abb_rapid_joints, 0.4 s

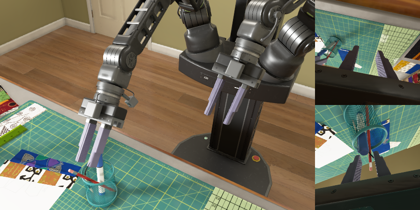R joints -27 52 -33 72 19 17 -4, 805 -119 136, 72 10 -69, 2 99 17, 30. L joints -28 8 -10 114 -36 35 35, 565 112 208, 53 -10 -84, 8 99 -6, 42. Torso joints 596. Camera 1122 276 683, -67 -41 -62, -53 85 0
T_ROB_R: MoveAbsJ [-27.0,51.6,-32.6,72.1,19.1,17.0,-3.5], vmax, fine, tool0;
T_ROB_R: g_MoveTo 29.8;
T_ROB_L: MoveAbsJ [-28.0,8.4,-10.3,114.0,-35.7,34.7,34.6], vmax, fine, tool0;
T_ROB_L: g_MoveTo 42.0;
Set_torso [595.6];

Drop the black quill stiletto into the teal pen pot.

T_ROB_R: MoveAbsJ [-30.1,47.4,-34.8,74.8,18.0,19.8,-2.4], vmax, fine, tool0;
T_ROB_R: g_MoveTo 69.8;
T_ROB_L: MoveAbsJ [-28.1,8.4,-10.3,114.0,-35.8,34.7,34.7], vmax, fine, tool0;
